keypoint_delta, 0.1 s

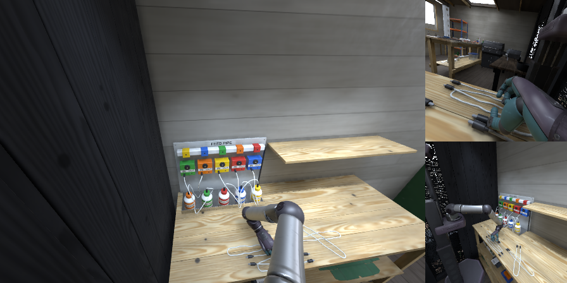R 356 905 399, 56 79 -26, 10 -37 -92, 13, tips 17 27 107, 17 67 108, 6 43 74, -10 41 66, -21 39 59. Base. Camera 927, 0 47 88, 100 0 0

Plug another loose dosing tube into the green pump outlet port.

R500508513500503506501500498t500500500i500499500m500500500r500500500
